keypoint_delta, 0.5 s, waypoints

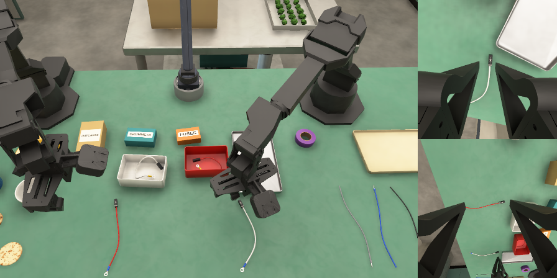R -289 570 308, -2 100 3, -5 -3 100, 65. L 84 686 367, 1 100 1, 92 -1 40, 23. Camera 736, 1 78 62, 100 -1 0

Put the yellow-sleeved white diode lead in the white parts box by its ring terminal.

R501501499498500502498499502 L501510500494501494502499498
